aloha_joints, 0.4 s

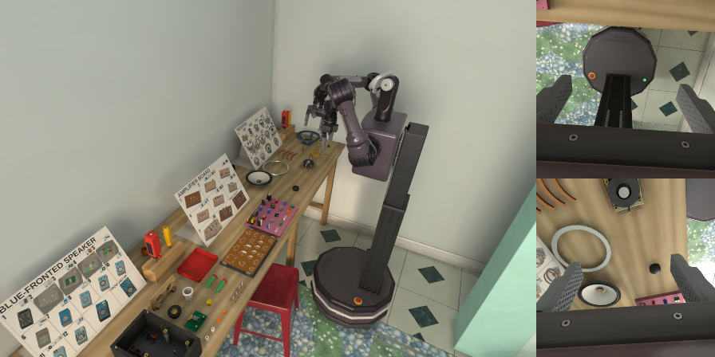R joints 132 58 -122 105 -77 30 57, 477 -259 1088, 5 25 -97, -98 18 0, 92. L joints 156 10 -114 122 -41 49 -150, 308 -21 1130, 0 0 -100, 0 -100 0, 110. Torso joints 744. Base. Camera -123 1525 1964, 37 -74 -57, -88 -47 3
[2.727, 0.175, -1.992, 2.132, -0.720, 0.853, -2.617, 1.00, 2.310, 1.020, -2.126, 1.841, -1.338, 0.519, 1.002, 0.84, 0.744, 0.000, 0.000, 0.000]

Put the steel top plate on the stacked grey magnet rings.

[2.733, 0.195, -1.993, 2.150, -0.721, 0.849, -2.618, 1.00, 2.311, 1.014, -2.119, 1.852, -1.338, 0.517, 1.019, 0.84, 0.744, -0.011, 0.039, 0.010]
